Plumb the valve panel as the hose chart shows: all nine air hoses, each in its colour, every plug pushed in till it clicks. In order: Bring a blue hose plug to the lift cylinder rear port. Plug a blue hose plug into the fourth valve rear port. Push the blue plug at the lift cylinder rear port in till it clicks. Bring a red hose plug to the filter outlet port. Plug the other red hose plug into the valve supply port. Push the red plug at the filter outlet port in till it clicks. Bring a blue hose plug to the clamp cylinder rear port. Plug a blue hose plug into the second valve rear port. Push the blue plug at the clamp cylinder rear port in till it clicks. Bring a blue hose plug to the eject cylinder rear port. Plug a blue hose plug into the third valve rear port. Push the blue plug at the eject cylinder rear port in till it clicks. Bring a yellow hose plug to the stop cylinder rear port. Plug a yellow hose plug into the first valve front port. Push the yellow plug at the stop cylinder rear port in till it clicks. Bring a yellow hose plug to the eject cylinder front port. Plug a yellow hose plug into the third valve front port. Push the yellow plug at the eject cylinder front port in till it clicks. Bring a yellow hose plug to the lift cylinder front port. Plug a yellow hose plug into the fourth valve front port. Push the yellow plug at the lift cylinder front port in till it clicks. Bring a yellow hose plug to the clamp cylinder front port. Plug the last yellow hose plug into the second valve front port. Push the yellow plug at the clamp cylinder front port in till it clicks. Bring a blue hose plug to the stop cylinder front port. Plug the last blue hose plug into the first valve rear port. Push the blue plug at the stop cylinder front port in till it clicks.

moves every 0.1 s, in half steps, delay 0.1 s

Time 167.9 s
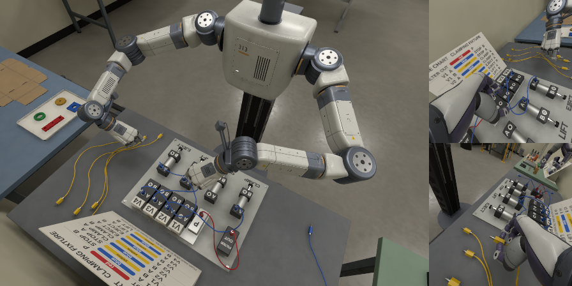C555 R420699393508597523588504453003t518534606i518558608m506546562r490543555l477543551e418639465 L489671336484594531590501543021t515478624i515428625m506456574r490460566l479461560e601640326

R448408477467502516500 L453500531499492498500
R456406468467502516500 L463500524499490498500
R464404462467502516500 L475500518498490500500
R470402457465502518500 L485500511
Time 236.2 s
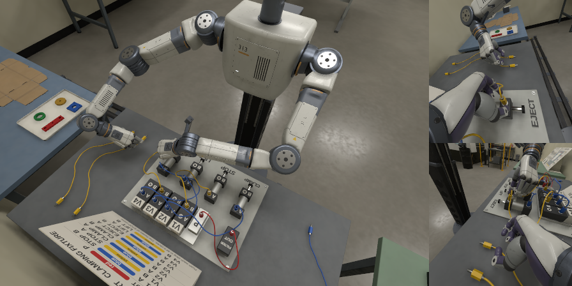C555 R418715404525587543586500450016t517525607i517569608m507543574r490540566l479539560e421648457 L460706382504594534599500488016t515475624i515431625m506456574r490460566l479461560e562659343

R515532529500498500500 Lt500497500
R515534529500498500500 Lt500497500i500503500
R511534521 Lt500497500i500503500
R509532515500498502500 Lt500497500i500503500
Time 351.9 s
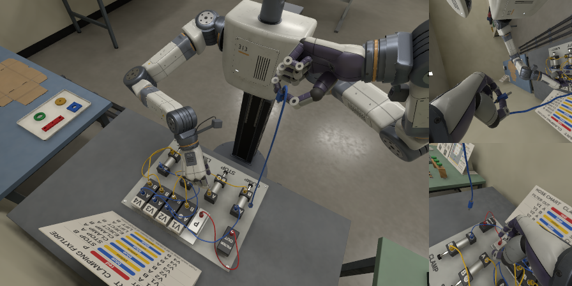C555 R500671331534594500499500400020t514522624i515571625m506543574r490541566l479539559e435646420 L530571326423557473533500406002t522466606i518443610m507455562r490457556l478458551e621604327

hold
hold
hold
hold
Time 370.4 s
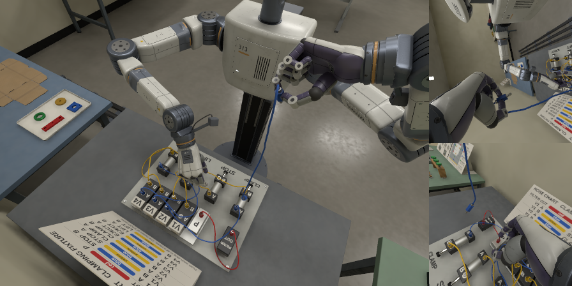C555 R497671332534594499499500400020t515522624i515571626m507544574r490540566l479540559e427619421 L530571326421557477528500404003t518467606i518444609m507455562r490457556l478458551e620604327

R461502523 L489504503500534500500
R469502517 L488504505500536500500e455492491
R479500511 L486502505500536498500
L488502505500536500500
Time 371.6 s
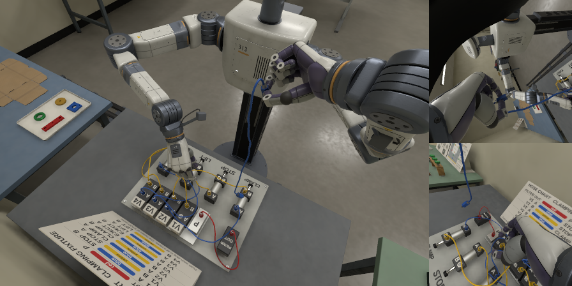C555 R489671338534594500499500400020t515522624i515571626m507544574r490540566l479540559e423619429 L525572330421557522473500404003t518467606i518444609m507455562r490457556l478458551e598602324

hold
hold
hold
hold
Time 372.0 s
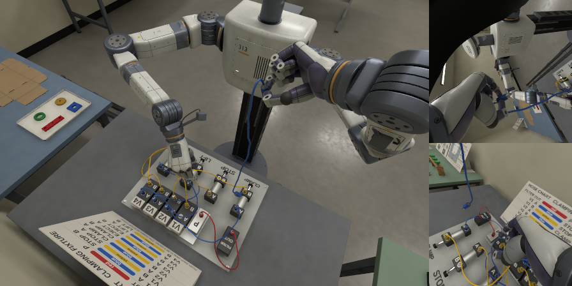C555 R489671337534594500499500400020t515522624i515571626m507544574r490540566l479540559e423619429 L525572330421557522473500404003t518467606i518444609m507455562r490457556l478458551e597602324

hold
hold
hold
hold
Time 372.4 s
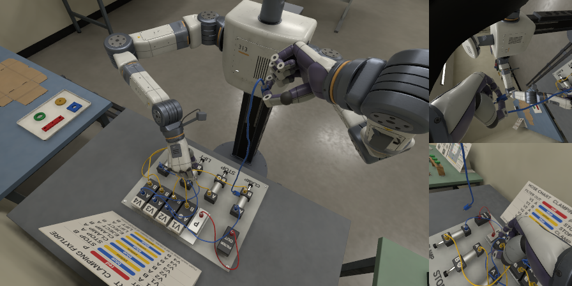C555 R489671337534594500499500400020t515522624i515571626m507544574r490540566l479540559e423619429 L525572330421557522473500404003t518467606i518444609m507455562r490457556l478458551e597602324

R506504493501498494500
R515506483503494486500
R526510471506490477500
R532514465505486470500
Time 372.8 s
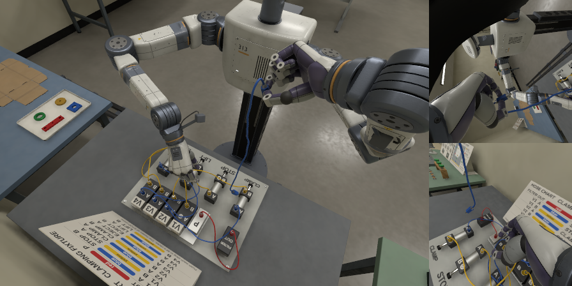C555 R491671336540592502502501400020t515522624i515571626m507544574r490540566l479540559e424621428 L525572331421557522473500404003t518467606i518444609m507455562r490457556l478458551e597602324

R535516459504484468500
R535516459505484466500
R538516458505486466500e537558460
R539516458506486467500e543558459
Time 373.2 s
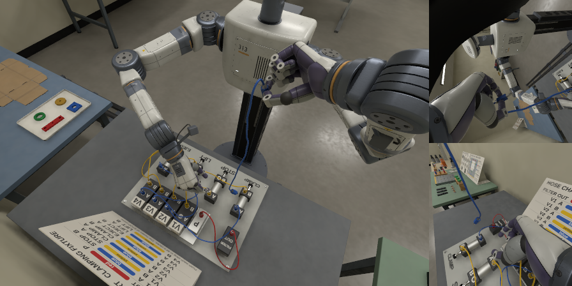C555 R499674328559580511514504401020t515522624i515571626m507544574r490540566l479540559e428630421 L525572330421558522473500404003t518467606i518444609m507455562r490457556l478458551e597602324

R539516458506484467500e553562456
R537516462504484468500e556560459
R529514468503488474500e550546465
R522510477503492480500e540530473
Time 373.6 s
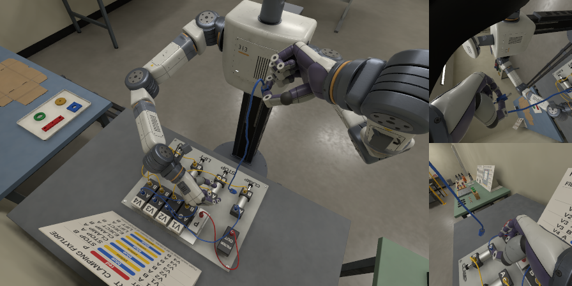C555 R507677320574564521525503403020t515522624i515571626m507544574r490540566l479540559e439642412 L525572330421557522473500404003t518467606i518444609m507455562r490457556l478458551e597602324

hold
R505502497
hold
R500500500500500500500
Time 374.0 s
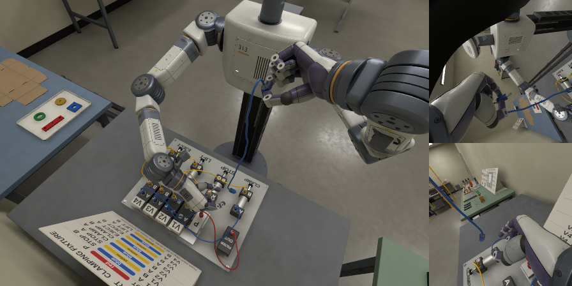C555 R509677318577559524528503404020t515522624i515571626m507544574r490540566l479540559e444646409 L525572330421557522473500404003t518467606i518444609m507455562r490457556l478458551e597602324

Lt497496496i502511493
hold
hold
R503496503
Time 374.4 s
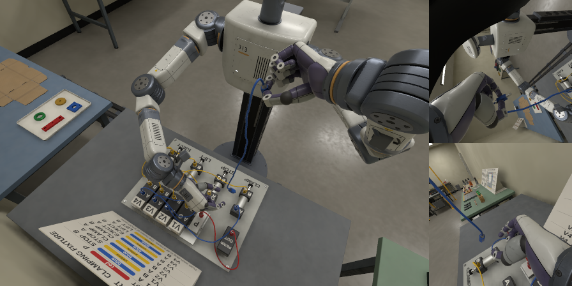C555 R509677318577559524528503404020t515522624i515571626m507544574r490540566l479540559e444646409 L525572330421557522473500404003t518467606i518444609m507455562r490457556l478458551e597602324

R509492504
R515486506498500501500
R520482509
R524480510498500501500
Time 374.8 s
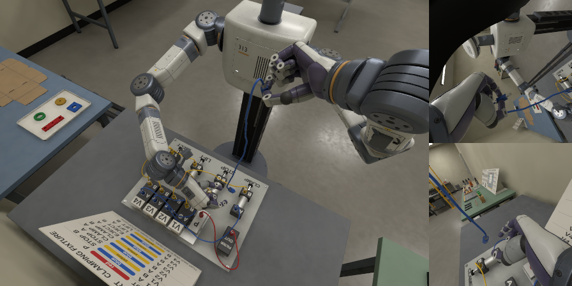C555 R512675319577560524528502404020t515522624i515571626m507544574r490540566l479540559e443645409 L525572330421557522473500404003t518467606i518444609m507455562r490457556l478458551e597602324

R522482510498500501500
R516486508
R511488505
R507494504
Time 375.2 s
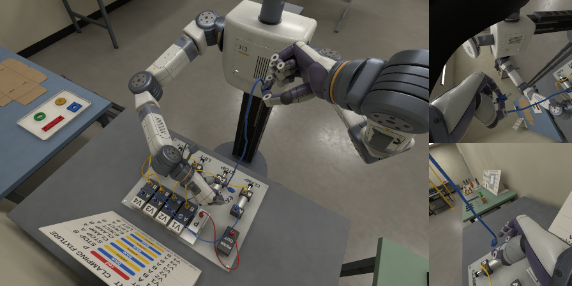C555 R516672321576560523528501404020t515522624i515571626m507544574r490540566l479540559e442644410 L525572330421557522473500404003t518467606i518444609m507455562r490457556l478458551e597602324

hold
hold
hold
Rt500505500i500494500
hold
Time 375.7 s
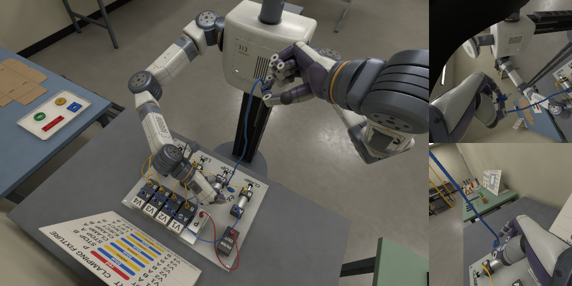C555 R516672321576560523528501404020t515523624i515571626m507544574r490540566l479540559e442643410 L525572330421557522473500404003t518467606i518444609m507455562r490457556l478458551e597602324

R501500502499502498500t500505500i500494500
R503500503499502496500t500504500i500494500
R503500505500502494500t499504500i500494500
R501500502t499504500i500493500
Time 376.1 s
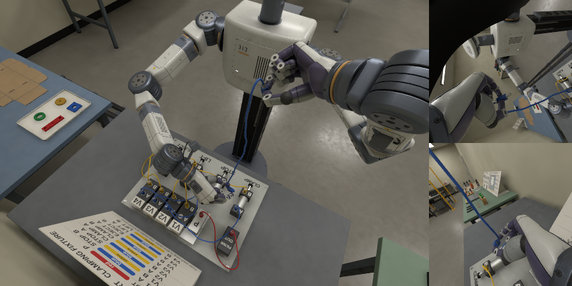C555 R517671321578559522527500404010t515529624i515563626m507544574r490540566l479540559e441644410 L525572330421557522473500404003t518467606i518444609m507455562r490457556l478458551e597602324

Rt500504500i501493500
Rt500504500i501493500 Lt499496497
Rt501505499i501493498
Rt502517494i503482492m500500497r500500498l500500498
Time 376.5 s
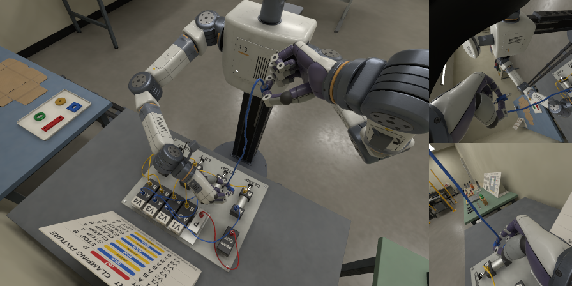C555 R517671322579558521527500404004t515531625i516557627m507544574r490540566l479540559e441645411 L525572330421557522473500404003t518467607i518444609m507455562r490457556l478458551e597602324

Rt503528488i505473486r500500497
Rt504531486i506471484m500500497r500500497l500500497 L500502500
R492502498499500504500t504531486i506470484m500500497r500500497 L501510496500498500500
R483504496498500508500m500500497r500500497l501501498 L502522492500492500500e523518500
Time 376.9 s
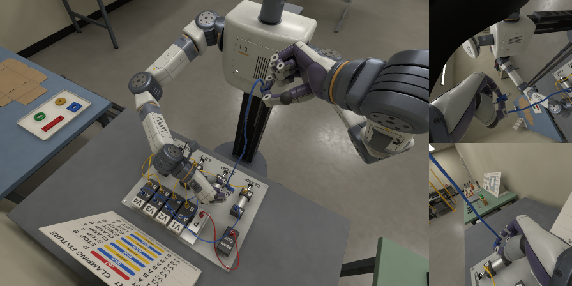C555 R517672322579558522527500404001t514534624i516556626m507544571r490540563l479540557e441645411 L525573330421557522473500404003t518467607i518444609m507455562r490457556l478458551e597602324

R469508492494498515500t505530487m500500497r500500497l501501498 L505542487500486500500e542530498
R457512491493498521500m500500497r500500497l500501498 L507560481500480502500e556546500
R441514487491498527500 L508578475501474502500e567560503
R434518485492496531500m500500497r500501497l500500498 L509590471501470502500e573562506
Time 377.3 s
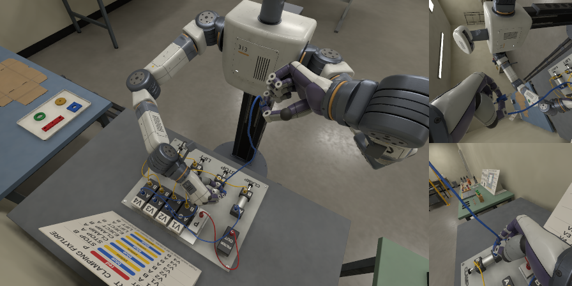C555 R509674320571567520528499404001t514534624i516556626m507544567r490540559l479541554e440642411 L525582327419557513484499401003t518467607i518444609m507455562r490457556l478458551e605608324

R426516483489496534500e495478495 L508596469500468502500t499495496i503512493e577560513
R430520484489496536500m500500497l500501498e490466498 L507596471500468502500t499493495i503513491e573556521
R429522486489496536500 L507596471500468502500t499492494i503515490e572552525
R430520484491496535500t506530487m500501498r500501499l500501499 L507596471500468502500t500490493i504516489e569546528
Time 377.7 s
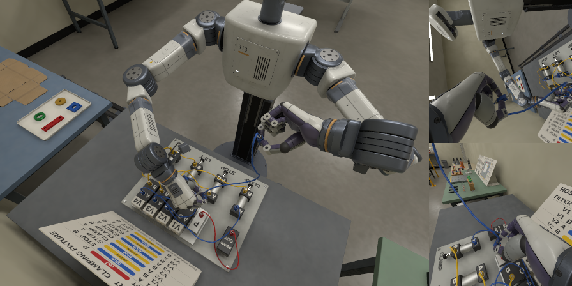C555 R494678317552584516530499405001t514534624i516556626m507544564r490541557l478541552e438637411 L527602320417556494507500400003t518467607i518444609m507455562r490457556l478458551e620620326

R436526486493496529500 L507598471500468502500t500488492i504517487e568540532
R445530488494498523500 L507596471500468500500t499492495i503514491r500500499
R459538492494498515500r499502499 L508596469500468500500t499492494i503515490
R467542494496500509500 L507596471500468502500t499490493i503516489
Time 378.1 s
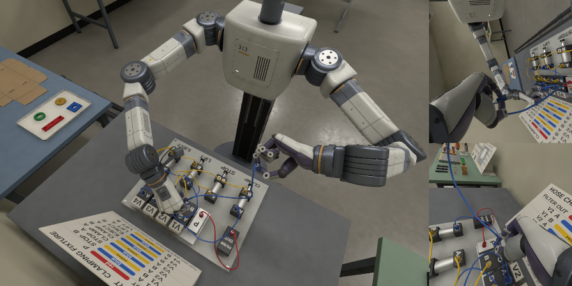C555 R481684314535593512533500405002t514534624i516556626m507545563r490542556l478542551e438633410 L528621313420555475529499404003t518467607i518444609m507455562r490457556l478458551e633629332

R476548496499500506500 L505598470500468502500t500488492i504517488
R481546495 L505596470500468502500t500487491i504519486e545514532
R484542496 L505596470500468502500e538508528
R486534497 L507594471500468502500i504518487
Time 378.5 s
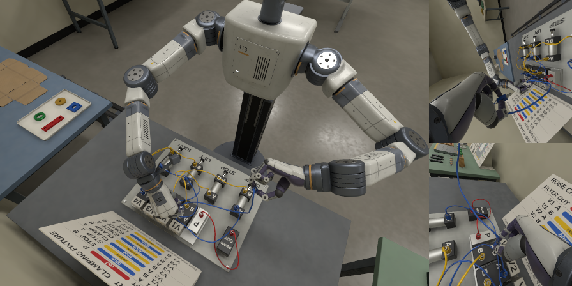C555 R476694313532594511533500406002t514534624i516556626m507545563r489543555l478542551e439637410 L530641306427554458550500414003t518467607i518444609m507455562r490457555l478458551e643634339

R490526498 L506584475500472502500
R494516499 L505570479500476502500
R498508500 L502552484498482501500
R500504500 L501534490500488500500t499491493i503515490
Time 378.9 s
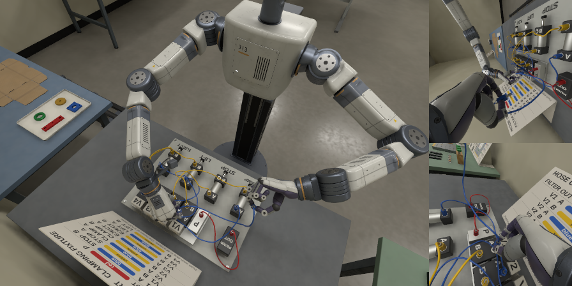C555 R474698312532594511533500405002t514534624i516556626m507545563r489543555l478542551e441640409 L531658301436553445566500425003t518467607i519444609m507455562r490457555l478458551e648636344

L501516496t499496496i502510493l501500499
L500504498i502511493
hold
hold
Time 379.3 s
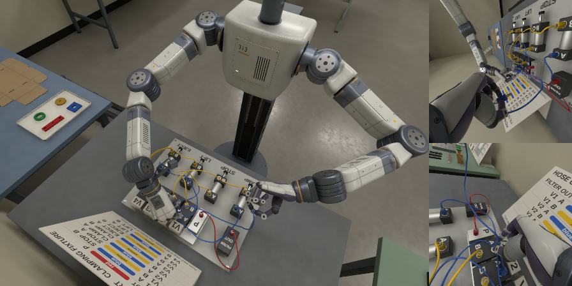C555 R474699312532594511533500405002t514534624i516556626m507545563r489543555l478542551e441641409 L531661300438553442568500427003t518467607i518444609m507455562r490457555l478458550e649637344

R496504491499500498500
R492508483497500497500
R493516486497500497500
R496518493t507530487i506471485
R500522498
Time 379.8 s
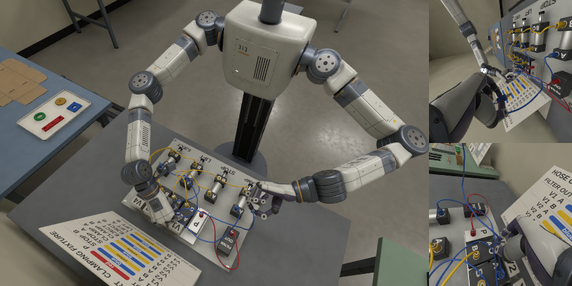C555 R473700310533594510533498406002t514534624i516556626m507545563r489543555l478542551e443642408 L531661300438553442568500427003t518467607i518444609m507455562r490457555l478458550e649637344

R500520500
R501512504
R500504506
R503500511
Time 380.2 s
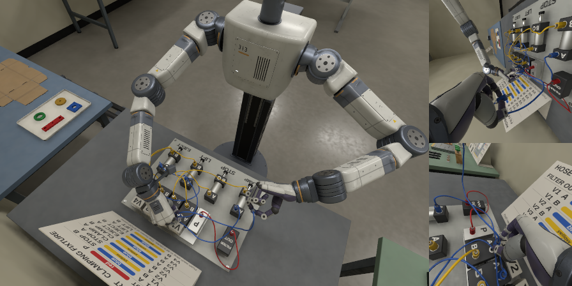C555 R473704310534594510533498406002t517533624i516556626m507545563r489543555l478542551e445645407 L531661300438553442568500427003t518467607i518444609m507455562r490457555l478458550e649637344

R506500516
R506500518t503531486
R506502518e484494513
R506500516
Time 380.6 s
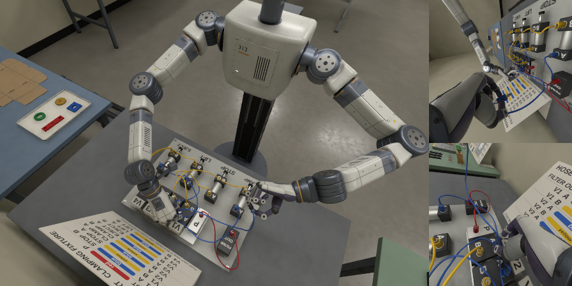C555 R474704313534594509533498406002t517533624i516556626m507545563r489543555l478542551e442645410 L531661300438553442568500427003t518467607i518444609m507455562r490457555l478458550e649637344

R505498514
R503500511
R502500509
R500500500
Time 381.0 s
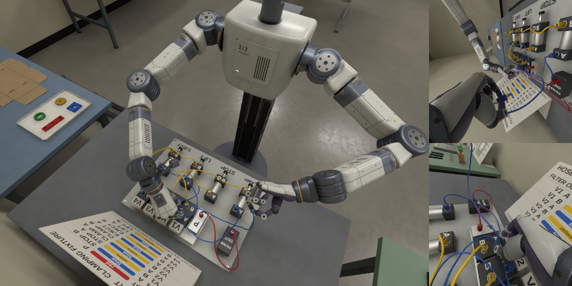C555 R475704316533594509533498406002t517533624i516556626m507545563r489543555l478542551e439644413 L531661300438553442568500427003t518467607i518444609m507455562r490457555l478458550e649637344

R498498491
R495498486
R496498484
R496498484t502530486
